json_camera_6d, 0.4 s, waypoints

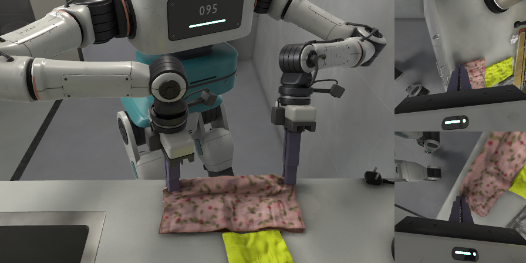R -54 113 688, -2 77 64, 40 59 -70, 3. L 205 103 707, -1 98 21, 4 21 -98, 3. Camera 551, 2 -78 -63
{"right": {"position": [-0.054, 0.113, 0.688], "rotation": [0.918, -0.237, 0.317, 0.395, 0.590, -0.704], "gripper": 0.003}, "left": {"position": [0.205, 0.103, 0.707], "rotation": [0.999, 0.000, 0.036, 0.035, 0.208, -0.977], "gripper": 0.003}}

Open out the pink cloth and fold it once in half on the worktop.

{"right": {"position": [-0.054, 0.114, 0.699], "rotation": [0.918, -0.238, 0.316, 0.395, 0.593, -0.702], "gripper": 0.000}, "left": {"position": [0.205, 0.104, 0.719], "rotation": [0.999, 0.002, 0.038, 0.037, 0.216, -0.976], "gripper": 0.000}}
